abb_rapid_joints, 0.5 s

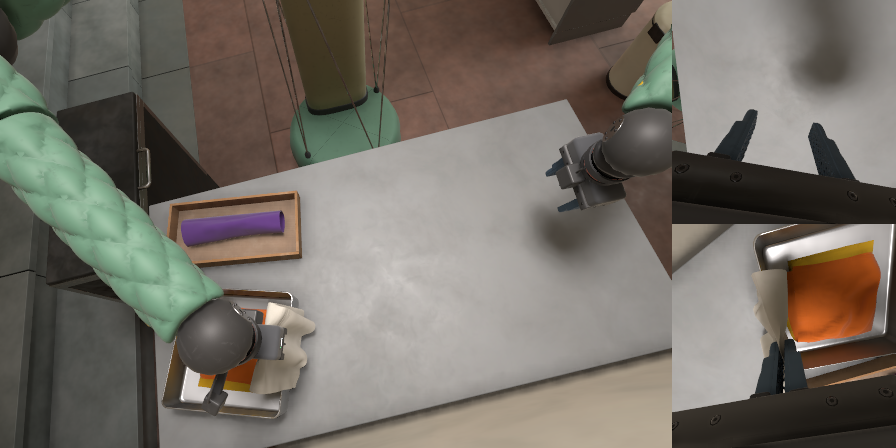R joints 101 35 -119 73 106 -71 50, 959 -290 171, 0 0 -100, -28 -96 0, 4. L joints 100 47 -114 94 -78 79 -48, 809 301 170, -16 0 -99, 99 -3 -16, 60. Torso joints 720. Base. Camera 1028 -109 830, -36 -2 -93, 21 97 -10
T_ROB_R: MoveAbsJ [100.9,34.8,-118.8,73.0,105.6,-70.8,49.9], vmax, fine, tool0;
T_ROB_R: g_MoveTo 3.9;
T_ROB_L: MoveAbsJ [100.5,46.6,-114.1,94.0,-77.8,79.3,-47.9], vmax, fine, tool0;
T_ROB_L: g_MoveTo 60.4;
Set_torso [719.6];
Set_base [0.0,0.0,0.0];

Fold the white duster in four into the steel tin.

T_ROB_R: MoveAbsJ [99.2,40.2,-118.9,74.9,105.3,-67.2,46.7], vmax, fine, tool0;
T_ROB_R: g_MoveTo 5.4;
T_ROB_L: MoveAbsJ [100.5,46.5,-114.1,94.0,-77.8,79.4,-47.9], vmax, fine, tool0;
Set_torso [718.5];
Set_base [0.0,-0.1,0.0];
